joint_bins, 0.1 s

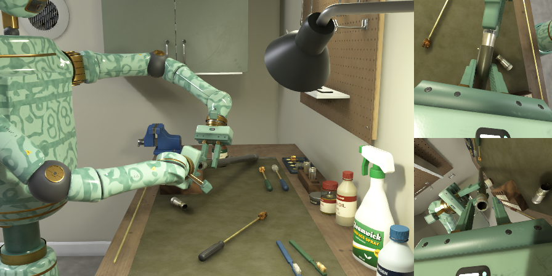R joints 47 0 -59 65 -88 43 -153, 476 197 1052, 8 97 -22, -34 -18 -92, 37. L joints 99 52 -122 81 -62 67 71, 486 272 1040, -5 -54 -84, -99 12 -1, 28. Torso joints 452. Base. Camera 827 -1016 1397, -25 95 -20, 97 26 -1

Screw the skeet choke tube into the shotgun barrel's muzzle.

128 128 128 128 128 128 128 86 128 128 128 128 128 128 128 1 128 128 128 128
